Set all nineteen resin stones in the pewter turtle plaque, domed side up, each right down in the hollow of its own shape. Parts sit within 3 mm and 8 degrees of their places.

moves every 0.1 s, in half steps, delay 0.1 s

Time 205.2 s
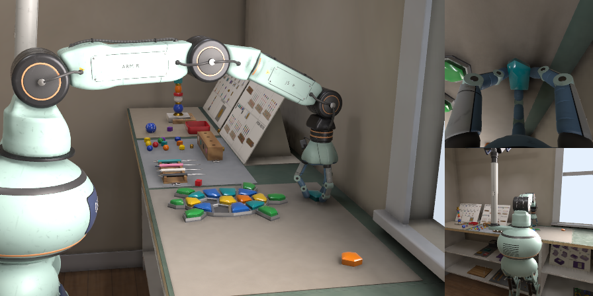C515 R565638638500600500599500485039t500473646i524514646m476513646e488546612

R500474500m508496498
R500470500i492494497
R500474500
R500478500
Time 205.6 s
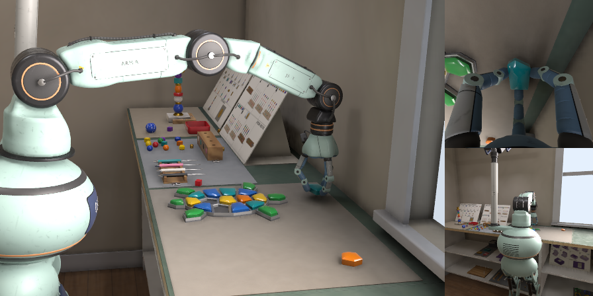C515 R565633638500600500599500485039t500473647i524514646m476514646e487542612

hold
R500496500
hold
hold
R493490496500502500500
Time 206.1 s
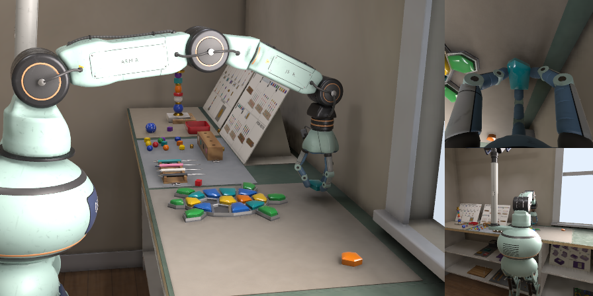C515 R565631638500600500599500485039t500473647i524514646m477514646e487540612

R480480491500504500500
R453472480500508500500
R426472467500510500500
R405480458500514500500
